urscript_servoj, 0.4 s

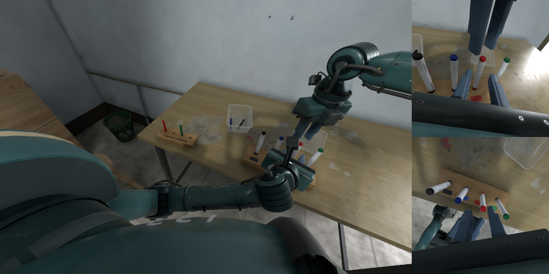R joints 103 21 -102 81 -77 85 -156, 513 -78 176, 0 0 -100, 56 -83 0, 28. L joints 26 3 -61 112 -28 -74 49, 473 -75 129, 91 -24 -34, -26 -97 -1, 32. Torso joints 286. Base. Camera 101 36 496, 62 31 -72, 45 -89 0
servoj([1.7995, 0.3704, -1.7739, 1.4203, -1.3396, 1.4876, -2.7166]) # right
rq_move(190) # right
servoj([0.4482, 0.0571, -1.0622, 1.9595, -0.4897, -1.2966, 0.8548]) # left
rq_move(181) # left
set_torso([0.286])
set_base([0.000, 0.000, 0.0000])

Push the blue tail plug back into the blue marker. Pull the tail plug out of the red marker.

servoj([1.8026, 0.3881, -1.7799, 1.4315, -1.3383, 1.4869, -2.7242]) # right
servoj([0.4480, 0.0567, -1.0625, 1.9589, -0.4908, -1.2966, 0.8553]) # left
set_base([0.000, 0.000, 0.0002])
